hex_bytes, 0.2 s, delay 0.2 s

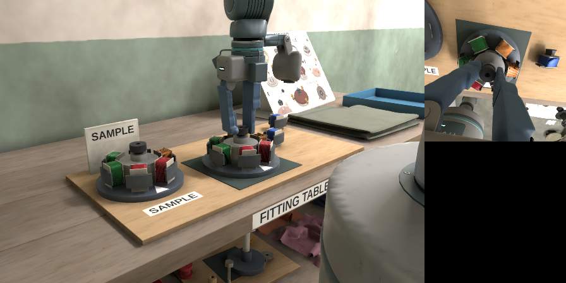R 68 203 728, 0 100 0, 85 0 53, 29. Camera 292, 0 31 95, 100 1 0

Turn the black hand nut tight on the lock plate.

80080080080080080088B
